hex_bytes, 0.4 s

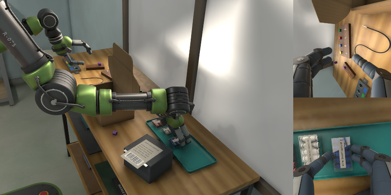R 139 657 816, 30 95 12, 45 -4 -89, 39, tips 0 -29 145, 12 28 147, -12 28 147. L -270 521 1227, 71 59 38, -52 81 -28, 44, tips 0 32 145, 12 -30 146, -12 -30 146. Base. Camera 682, 2 51 86, 100 -3 0

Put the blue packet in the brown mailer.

7D077363D800800800D078008197F98007EC7FF8007E57FE800800800800800800A49800800800800800800800800800800800800
